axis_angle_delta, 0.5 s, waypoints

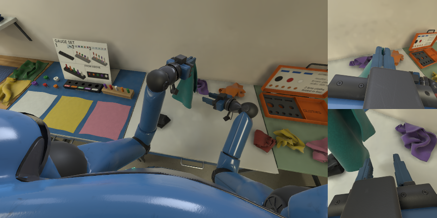R 579 -166 975, 59 65 -47, 74 -68 0, 45. L 573 -27 1211, 84 -49 -21, -49 -87 8, 5. Base. Head 10 58. Camera 98 12 1554, 52 9 -85, 17 -98 0

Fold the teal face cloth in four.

right position: 0.4 2.6 0.9; rotation: 0.08 -0.12 -0.99 6.5
left position: 0.0 0.0 0.0; gripper: 0.7
base: 0.0 0.0 0.0
head: 0.1 0.0
